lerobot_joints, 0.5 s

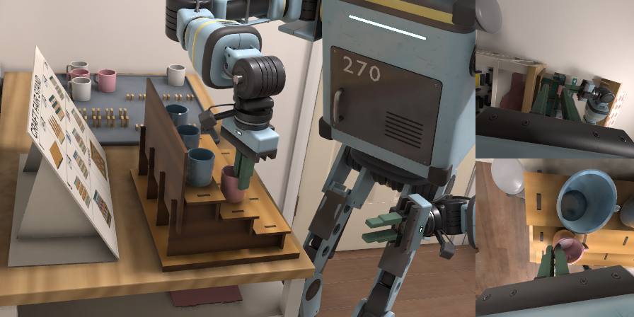R joints 105 19 -91 90 86 -89 87, 492 -60 150, -1 -3 -100, -28 -96 3, 5. L joints 59 50 -122 124 -80 -80 24, 309 138 58, 90 -43 1, -1 0 100, 24. Torso joints 462. Base. Camera 1331 519 724, -72 -51 -46, -62 77 12
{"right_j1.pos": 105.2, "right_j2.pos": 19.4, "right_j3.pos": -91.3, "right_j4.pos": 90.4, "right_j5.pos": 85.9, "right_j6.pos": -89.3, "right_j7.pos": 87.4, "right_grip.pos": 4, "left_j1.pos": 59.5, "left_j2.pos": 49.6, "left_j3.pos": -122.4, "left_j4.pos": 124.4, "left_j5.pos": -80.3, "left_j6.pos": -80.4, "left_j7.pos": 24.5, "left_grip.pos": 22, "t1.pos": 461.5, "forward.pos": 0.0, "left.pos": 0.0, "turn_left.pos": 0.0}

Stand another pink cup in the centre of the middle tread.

{"right_j1.pos": 105.4, "right_j2.pos": 19.4, "right_j3.pos": -91.1, "right_j4.pos": 90.5, "right_j5.pos": 86.1, "right_j6.pos": -89.6, "right_j7.pos": 87.1, "right_grip.pos": 20, "left_j1.pos": 59.5, "left_j2.pos": 49.6, "left_j3.pos": -122.4, "left_j4.pos": 124.4, "left_j5.pos": -80.3, "left_j6.pos": -80.4, "left_j7.pos": 24.4, "left_grip.pos": 22, "t1.pos": 461.5, "forward.pos": 0.0, "left.pos": 0.0, "turn_left.pos": 0.0}
